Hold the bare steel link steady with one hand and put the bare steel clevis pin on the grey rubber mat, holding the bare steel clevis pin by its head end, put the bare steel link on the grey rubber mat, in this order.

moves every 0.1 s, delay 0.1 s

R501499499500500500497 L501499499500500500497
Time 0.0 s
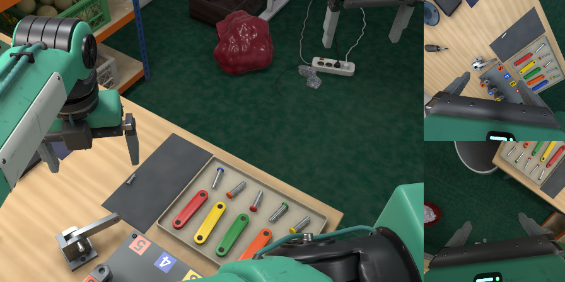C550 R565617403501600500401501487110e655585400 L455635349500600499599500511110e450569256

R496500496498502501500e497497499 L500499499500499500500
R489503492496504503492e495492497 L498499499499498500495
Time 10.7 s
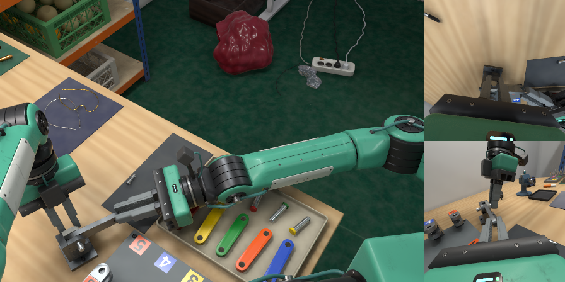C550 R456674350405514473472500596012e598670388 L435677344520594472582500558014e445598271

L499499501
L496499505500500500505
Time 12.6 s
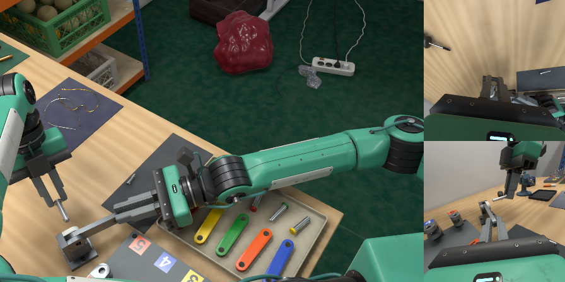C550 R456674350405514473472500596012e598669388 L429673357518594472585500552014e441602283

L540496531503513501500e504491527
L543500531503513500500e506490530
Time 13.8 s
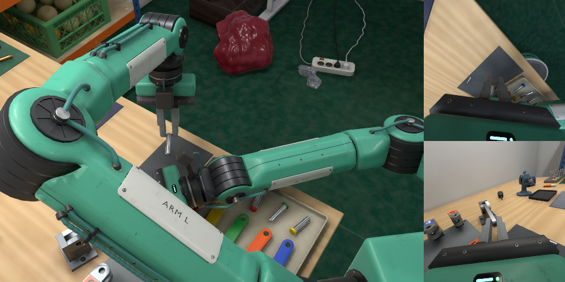C550 R456674350405514473472500596012e598669388 L478673397499597476600500498014e454592325

L506525503
L501520500
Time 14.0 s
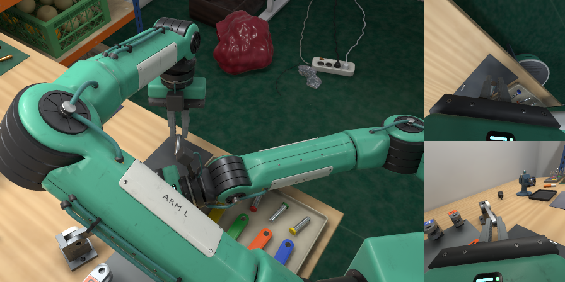C550 R456674350405514473472500596012e598669388 L482679400498597477600500494014e454594329

L500516499
L500511499
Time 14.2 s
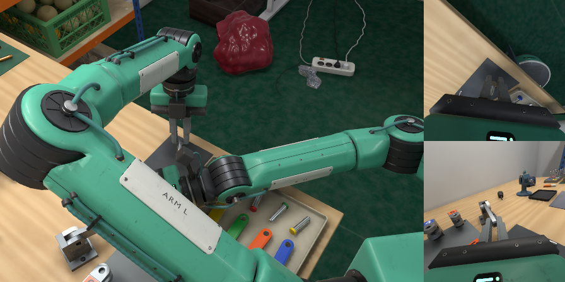C550 R456674350405514473472500596012e598669388 L482684400499597477600500494014e453596330

L501508499
L501504499
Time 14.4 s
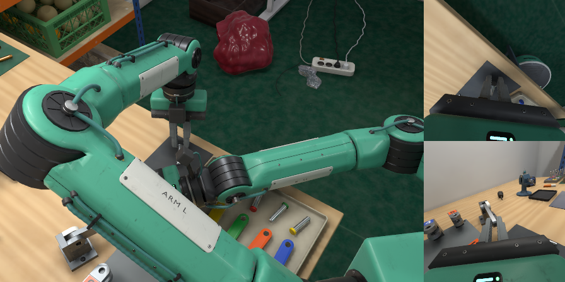C550 R456674350405514473472500596012e598669388 L482686400499597477600500494014e453597331

hold
hold
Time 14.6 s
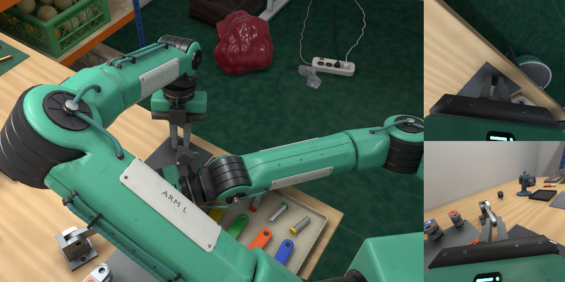C550 R456674350405514473472500596012e598669388 L482687400499597478600500494014e453597331

L501499500
hold
hold
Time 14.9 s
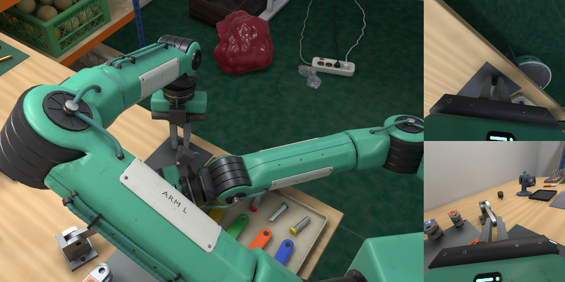C550 R456674350405514473472500596012e598669388 L482687400499597477600500494014e453597331

hold
L501499499500500500512
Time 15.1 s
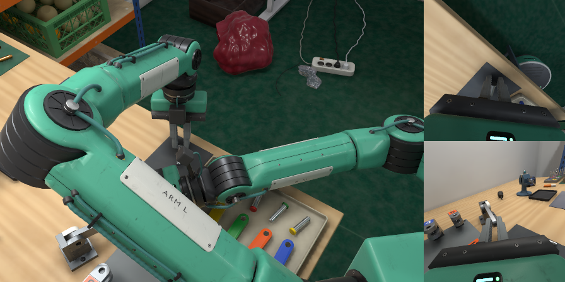C550 R456674350405514473472500596012e598669388 L482687400499597477600500494014e453597331

hold
hold
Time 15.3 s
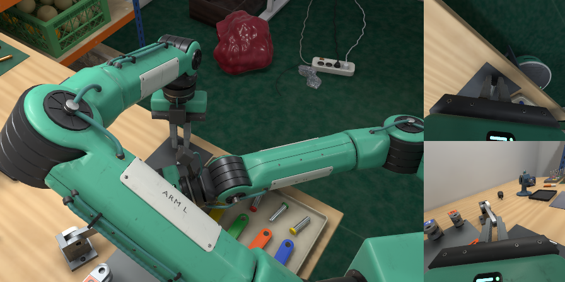C550 R456674350405514473472500596012e598669388 L482687400499597477600500494023e453597331

hold
hold
L501496498
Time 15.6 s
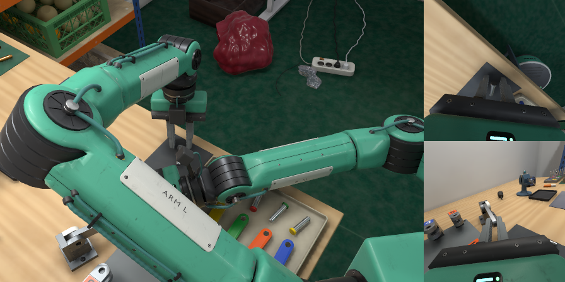C550 R456674350405514473472500596012e598669388 L482687400499597477600500494026e453597331

L501490498500500500504
L498478496499502499500
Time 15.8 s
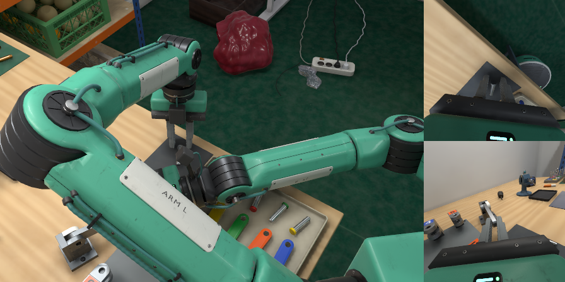C550 R456674350405514473472500596012e598669388 L482686400499597477600500494028e453597331

L494466494497504498503
L485469487492509495500
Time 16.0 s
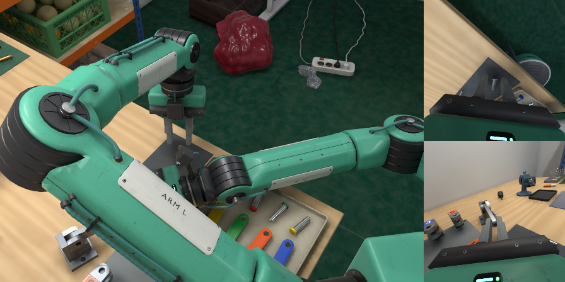C550 R456674350405514473472500596012e598669388 L481681399499597476600499492033e453596330

L475480479487514492500
L469490474484517489500
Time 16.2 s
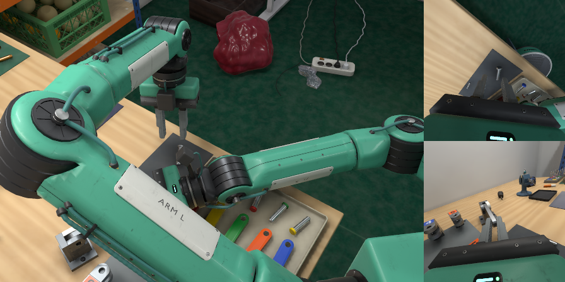C550 R456674350405514473472500596012e598669388 L477675396502595469599493485033e452596327

L469493472483518489504
L471494470483519489500
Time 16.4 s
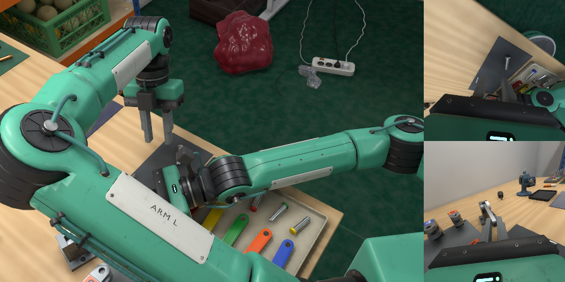C550 R456674350405514473472500596012e598669388 L470673390505591458595482474037e449599325

L474495467484519489500e498502498
L476496465484519489500e504493499
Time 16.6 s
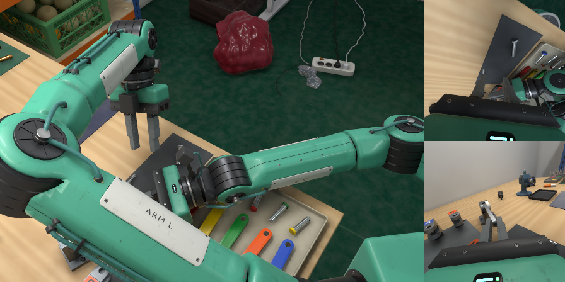C550 R456674350405514473472500596012e598669388 L464672384506585447588471463037e447601324

L478496463483519490504e507488500
L480497462483519490500e508487500
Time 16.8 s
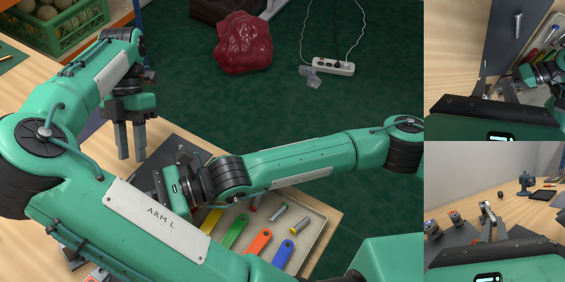C550 R456674350405514473472500596012e598669388 L459671376505577437580459456041e447600323

L482497460484518490500e509486499
L483497460484518490500e510486499
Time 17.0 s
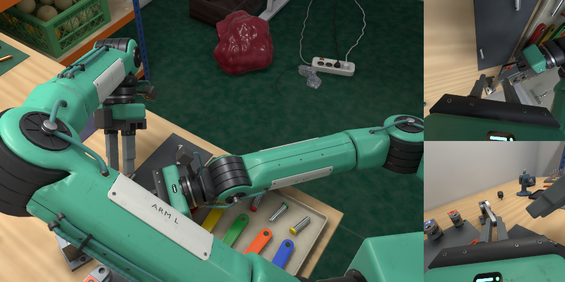C550 R456674350405514473472500596012e598669388 L454671368501569427569447451041e449597322

L484497462484518490503e512485502
L488498470488514492500e508489502
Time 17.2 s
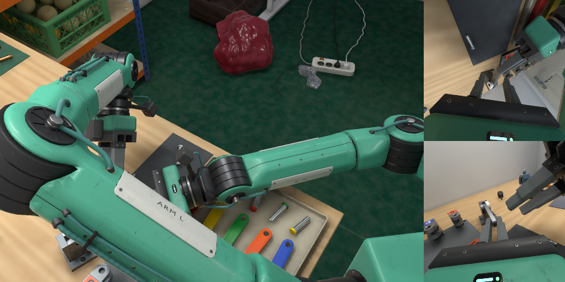C550 R456674350405514473472500596012e598669388 L451671360496560420558437449044e451594321

L492498479492509495500
L496499488495505498500
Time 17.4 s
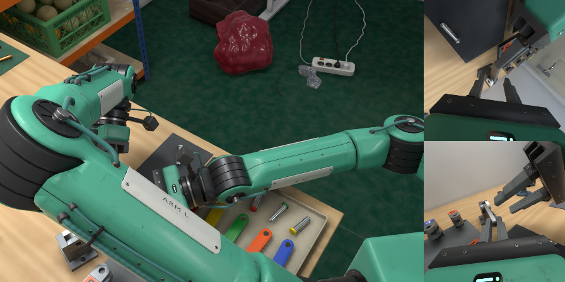C550 R456674350405514473472500596012e598669388 L448670354492553416549429450044e452591320

L499499495
hold
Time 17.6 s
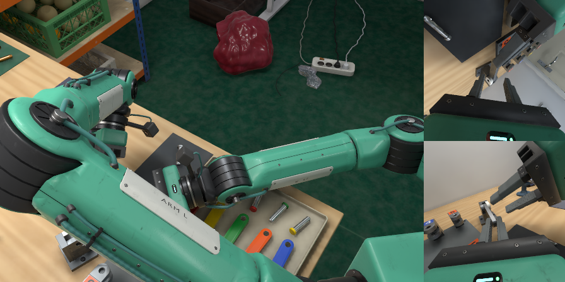C550 R456674350405514473472500596012e598669388 L447670352490552415547427451044e452591320

hold
L501503495e502499501
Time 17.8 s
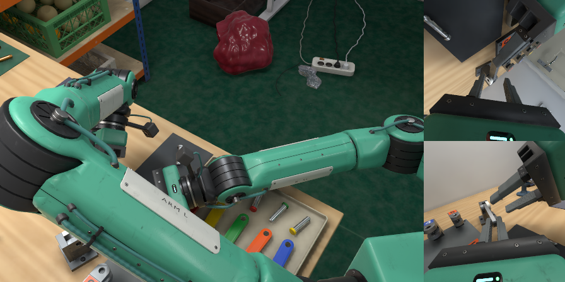C550 R456674350405514473472500596012e598669388 L447670353490551415548427451044e452591320

L501507491501501500496e502498500
L500509487e499500496
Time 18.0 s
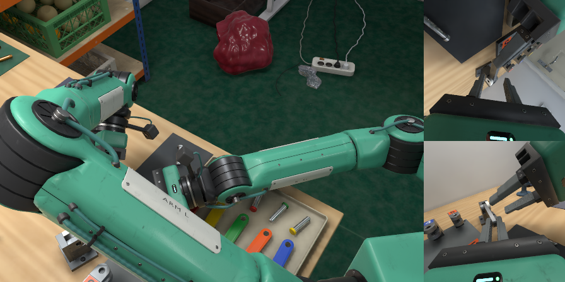C550 R456674350405514473472500596012e598669388 L447672351490552415548427450042e453591320

L500510484e495503494
L500510484
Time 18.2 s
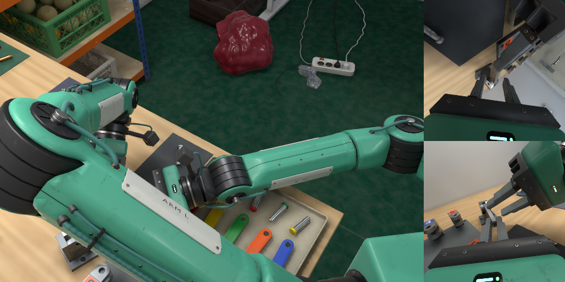C550 R456674350405514473472500596012e598669388 L447674348490552415547428450040e453590319

L500508487
L500506489e500500498
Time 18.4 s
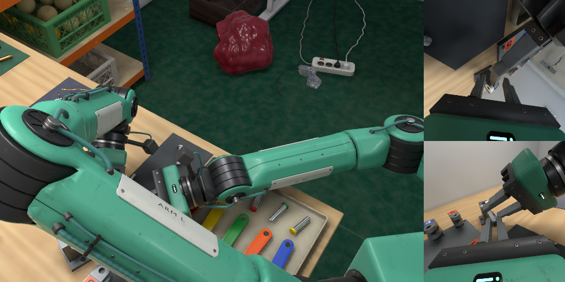C550 R456674350405514473472500596012e598669388 L447676345490552415547428450040e451591317

L500504491500500500497e503497501
L500501495e503498502
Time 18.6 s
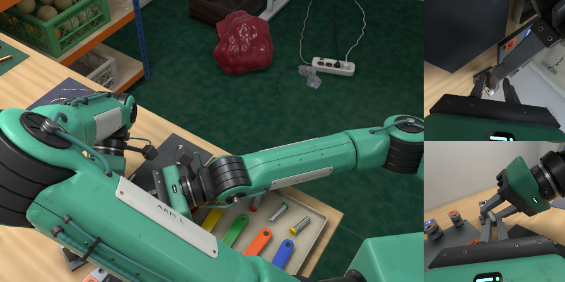C550 R456674350405514473472500596012e598669388 L447678343490552415547427450040e451591316

hold
L501499499
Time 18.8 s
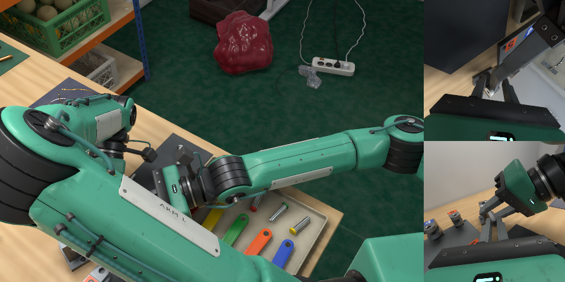C550 R456674350405514473472500596012e598669388 L446678343490552415547427450037e452590316

L501499499500500500463
hold
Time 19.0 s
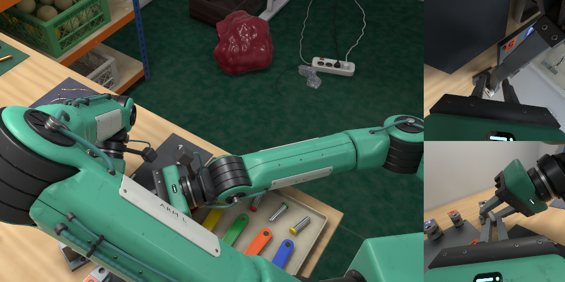C550 R456674350405514473472500596012e598669388 L446678343490552415547427450027e452590316

hold
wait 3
R501499499500500500514
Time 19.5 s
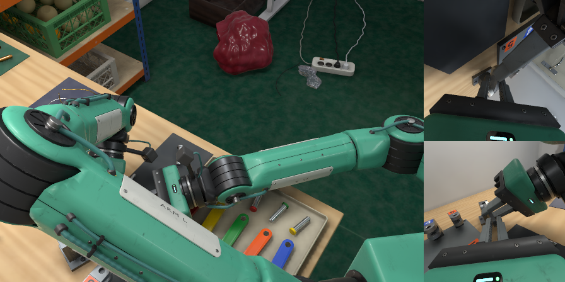C550 R456674350405514473473500596012e598670388 L447678342490552415547427450022e452590316

hold
hold
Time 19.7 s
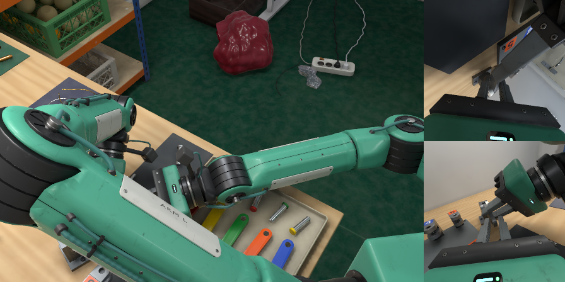C550 R456674350405514473472500596026e598669388 L447678342490552415547427450022e452590316

hold
R504498499
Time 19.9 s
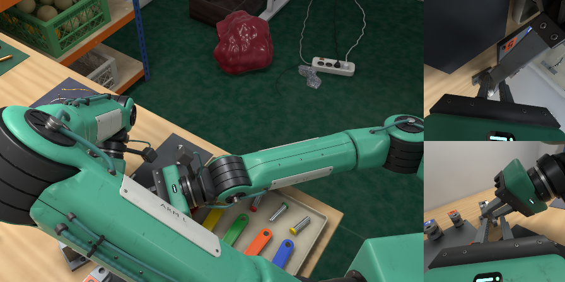C550 R456674350405514473472500596026e598669388 L447678342490552415547427450022e452590316

R509496500
R517493501500500500505e514506507
